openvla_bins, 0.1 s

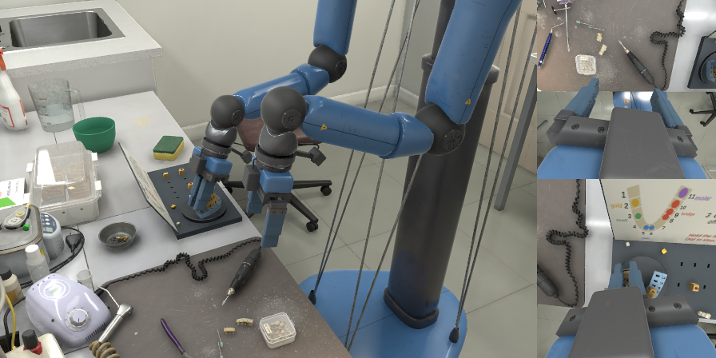R -164 56 1147, -33 91 24, -63 -41 66, 13. L -12 81 907, -16 86 48, -27 -51 82, 94. Base. Camera 716, -1 -85 -53

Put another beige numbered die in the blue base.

128 128 128 128 128 128 8 128 128 128 128 128 128 255 128 128 128
